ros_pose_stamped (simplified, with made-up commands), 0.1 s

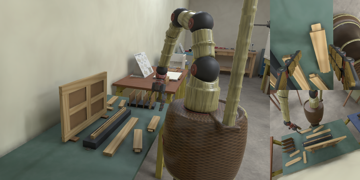R 208 -448 97, 13 27 -95, -91 42 0, 74. Base. Camera 350 959 627, 1 -96 -28, -100 -2 4
pose: {position: {x: 0.2078, y: -0.4480, z: 0.0972}, orientation: {x: -0.531, y: 0.833, z: 0.081, w: 0.130}}
gripper: {position: 0.0745}
base: {forward: 0.0000, left: 0.0000, turn_left: 0.000}

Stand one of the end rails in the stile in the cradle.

pose: {position: {x: 0.1902, y: -0.4547, z: 0.0769}, orientation: {x: -0.593, y: 0.790, z: 0.096, w: 0.126}}
base: {forward: -0.0001, left: -0.0002, turn_left: 0.000}
